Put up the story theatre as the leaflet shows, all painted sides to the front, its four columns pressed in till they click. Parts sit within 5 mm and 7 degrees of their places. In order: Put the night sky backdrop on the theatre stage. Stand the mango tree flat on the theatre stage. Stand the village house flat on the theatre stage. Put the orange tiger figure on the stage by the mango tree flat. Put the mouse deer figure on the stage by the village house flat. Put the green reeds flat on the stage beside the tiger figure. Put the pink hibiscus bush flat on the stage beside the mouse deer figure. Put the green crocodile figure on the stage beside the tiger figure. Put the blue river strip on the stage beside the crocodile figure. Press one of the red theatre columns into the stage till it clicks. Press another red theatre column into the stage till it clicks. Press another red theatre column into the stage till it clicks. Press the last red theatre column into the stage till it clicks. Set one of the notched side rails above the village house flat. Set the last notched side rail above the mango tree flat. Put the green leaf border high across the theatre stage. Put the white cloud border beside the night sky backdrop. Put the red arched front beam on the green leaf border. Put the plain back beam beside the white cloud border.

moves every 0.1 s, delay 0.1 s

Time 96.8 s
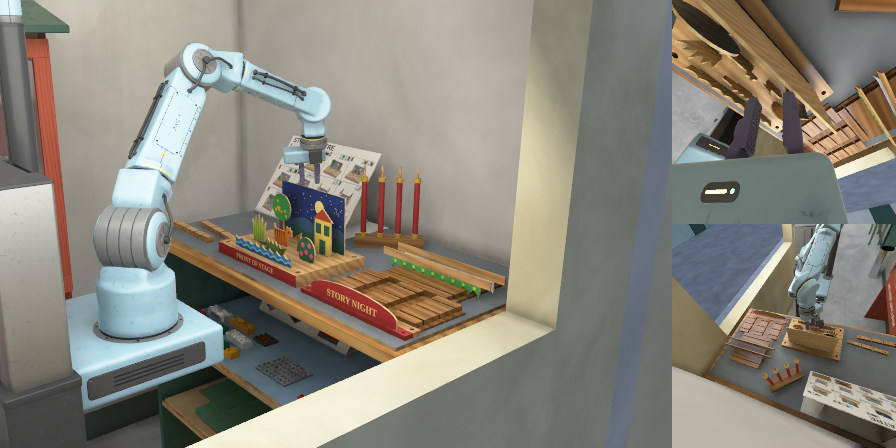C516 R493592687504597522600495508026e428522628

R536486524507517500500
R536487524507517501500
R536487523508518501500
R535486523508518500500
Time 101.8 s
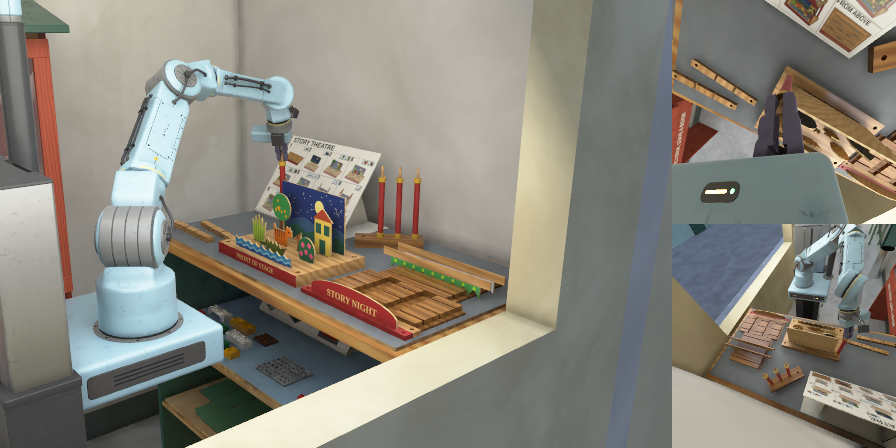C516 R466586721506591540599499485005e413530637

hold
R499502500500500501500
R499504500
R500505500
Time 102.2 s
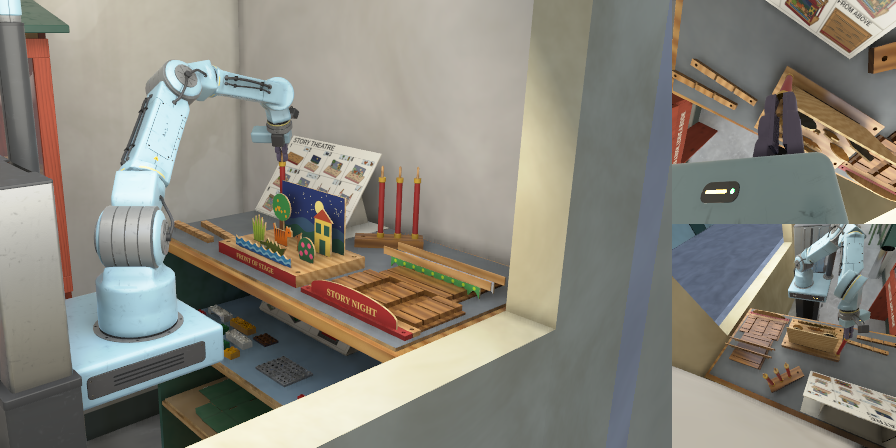C516 R466587721506591540599500485005e413530637

R500505500
R500506500
R500506500
hold
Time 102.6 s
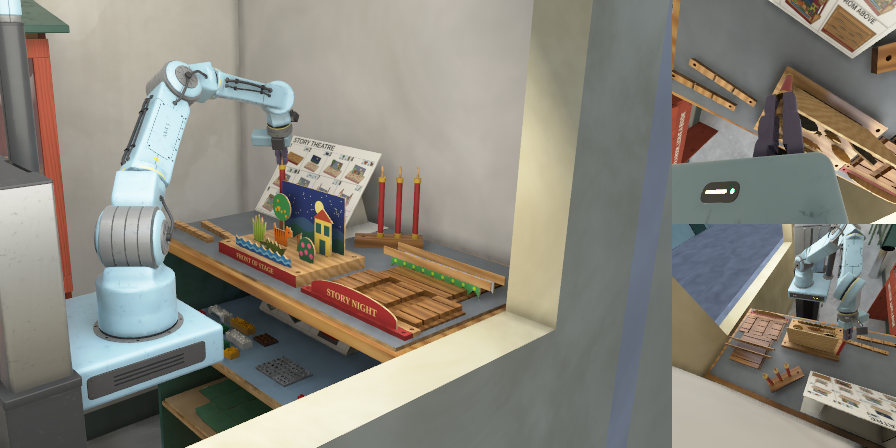C516 R466589721506592540599500485005e413531638

hold
hold
R500505500
R500509501
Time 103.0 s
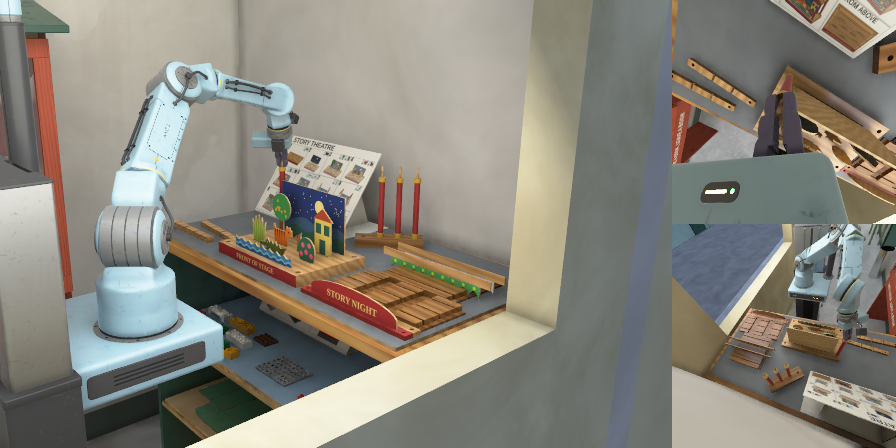C516 R466590721506591540599500485005e413531638

R500512502
R500512502
R500513502
R500516503
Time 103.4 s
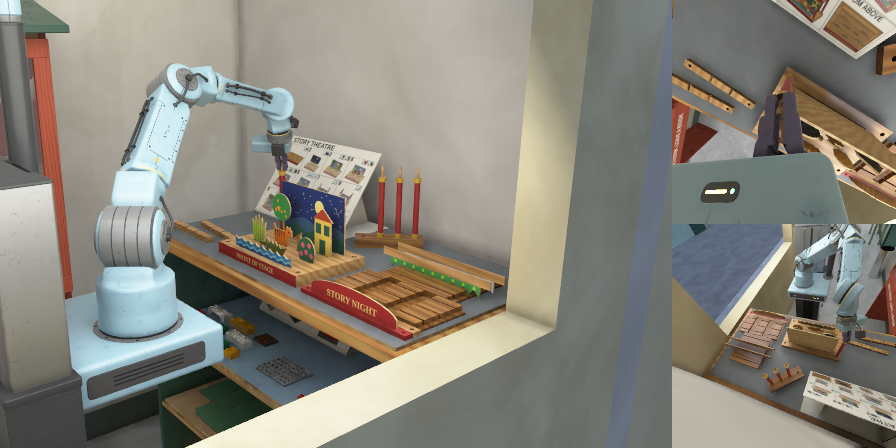C516 R466593721506591540599501485005e413532639

R500517503
R500515503
R500510502
R500504500
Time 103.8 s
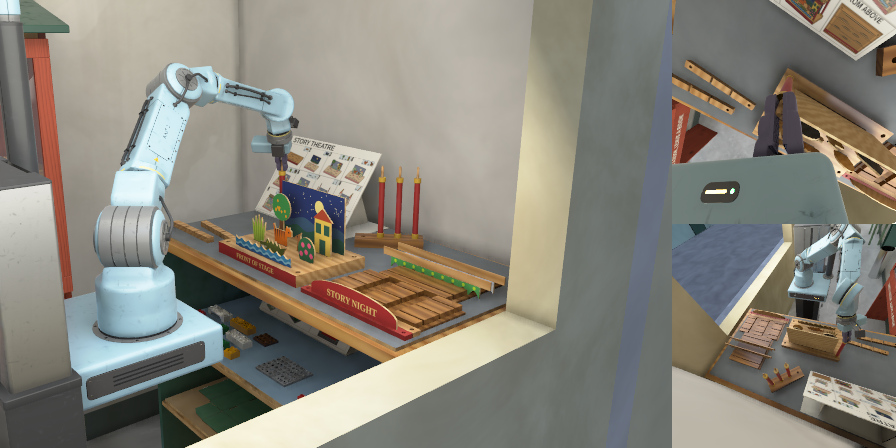C516 R466593721506591541599501485005e413532639

R500500500
R500497499
R500496499
hold
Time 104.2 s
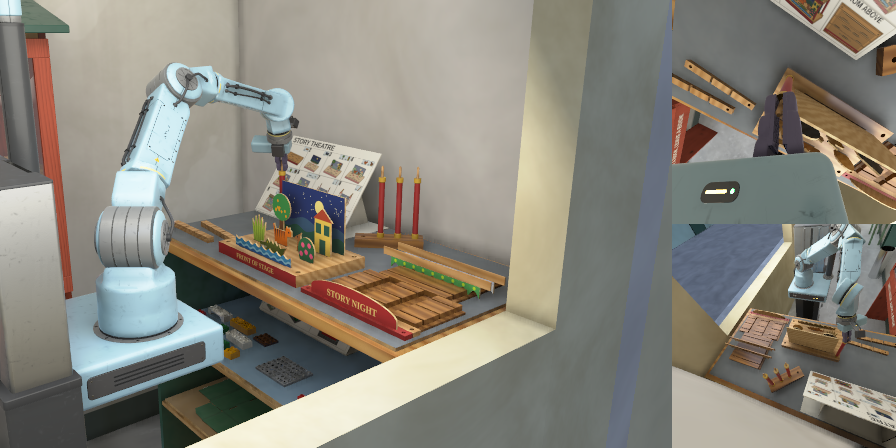C516 R466593721506591541599501485005e413531638

hold
R500496499499500500510
R500496499499500500508
hold
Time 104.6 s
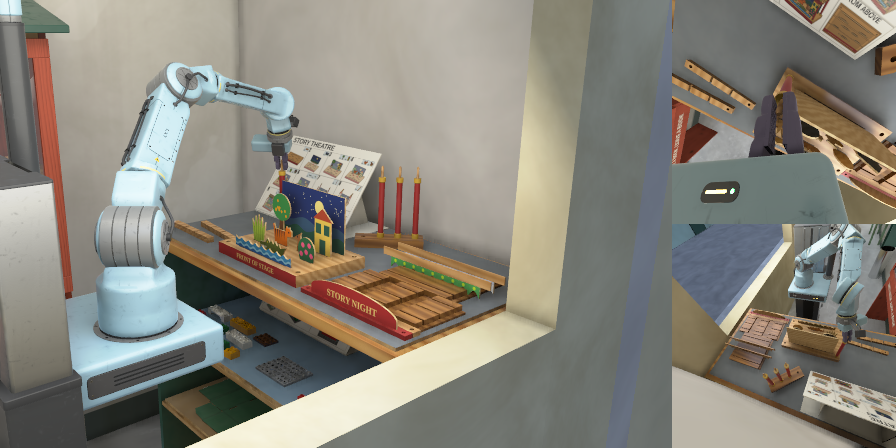C516 R466592721506591540599500485014e413531638

hold
R500498500
R501492500
R502483499
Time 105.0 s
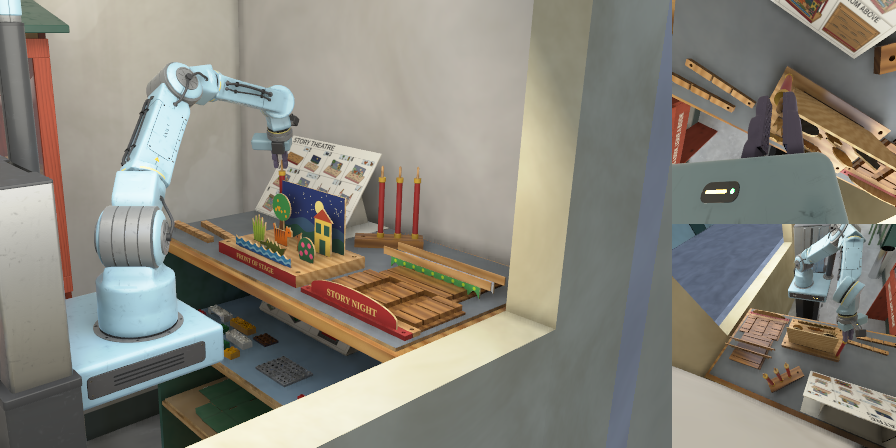C516 R467590721506592540599500485014e413531638

R502474499
R511473497501502500512
R527480494502504500500
R541490491502506499500
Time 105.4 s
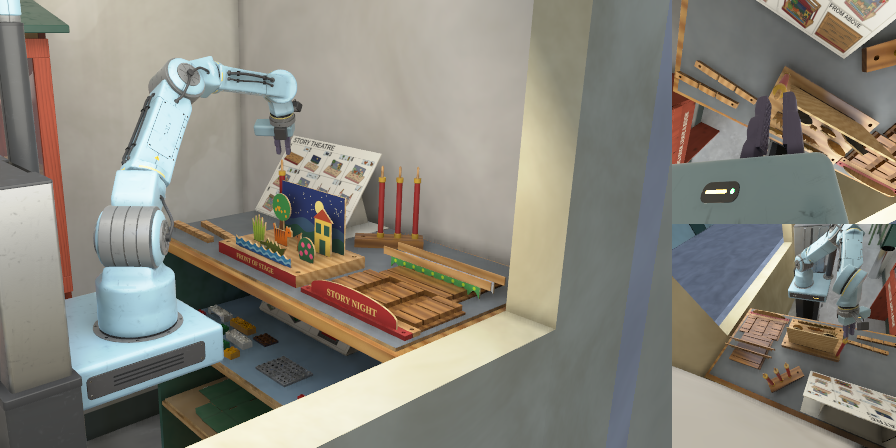C516 R472580720507591541598501482023e417529636

R547499489502507499500
R548504489503507499500
R549506488503508499500
R549506488503508499500
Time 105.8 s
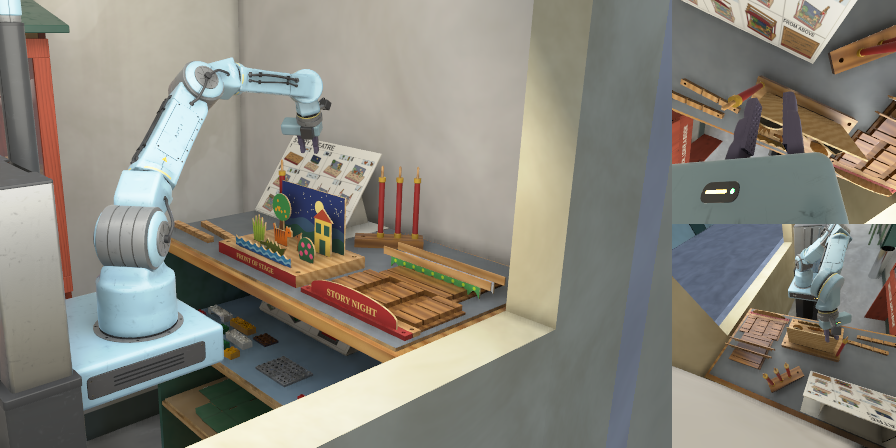C516 R494580715513589543596500471026e428531636

R549505489503507499500
R549505489503507499500
R549505488503507498500
R547504489503507498500
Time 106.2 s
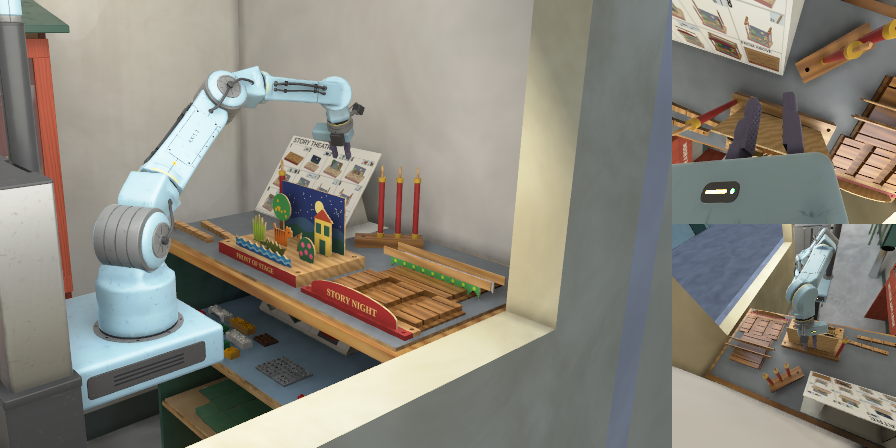C516 R515583710519587545592500461026e442537636

R545504489503507499500
R539504490502506499500
R530503493502505499500
R518502496
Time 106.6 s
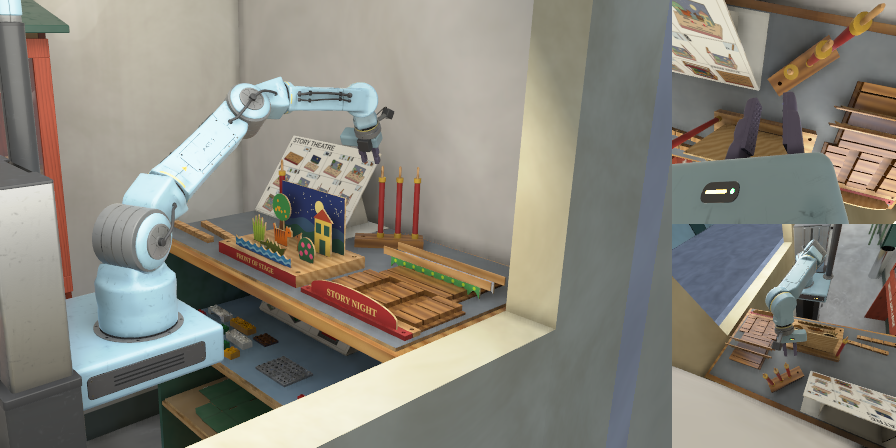C516 R532584706525585546588500452026e454543634

R508501498501501500500
hold
R500499500
hold
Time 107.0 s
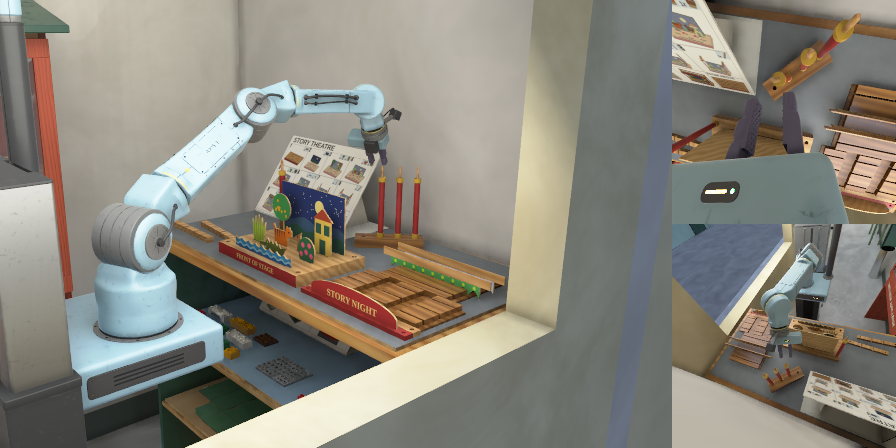C516 R534584705525585547587501452026e456544633

R501504502
R502511507
R503517511
R504518511
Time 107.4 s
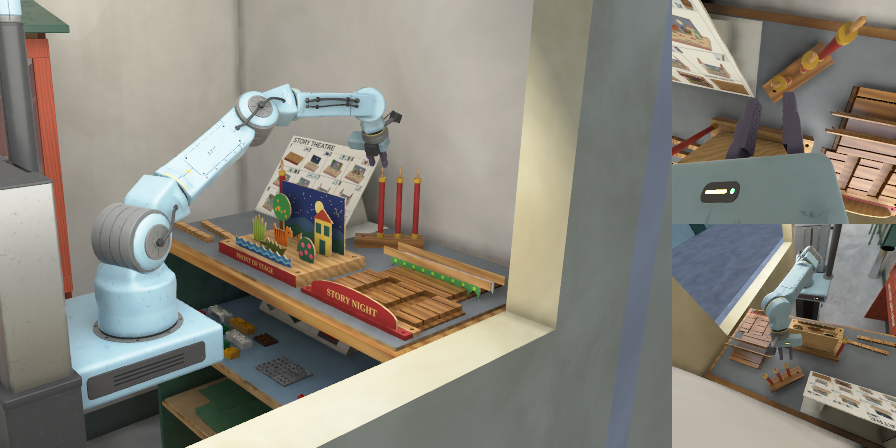C516 R535589708525585546587501451026e458548634

R502515510
R501512508
R500508506
hold
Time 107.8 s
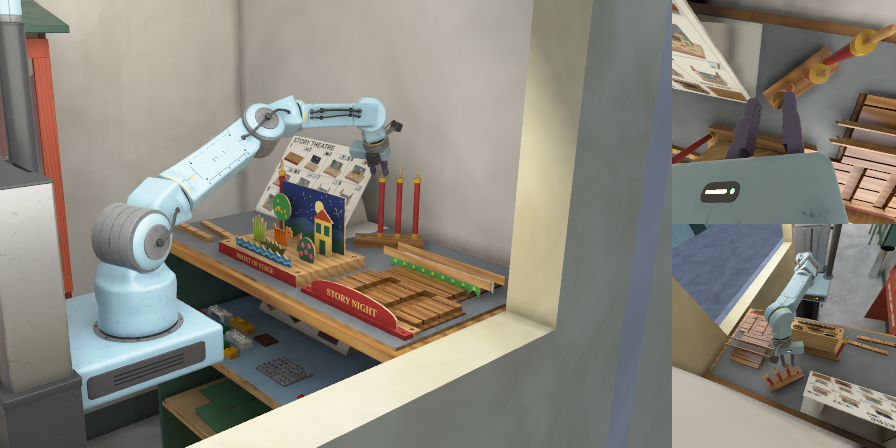C516 R536594711525585546587501452026e460554636

hold
R500499500500500500474
R500500500
hold
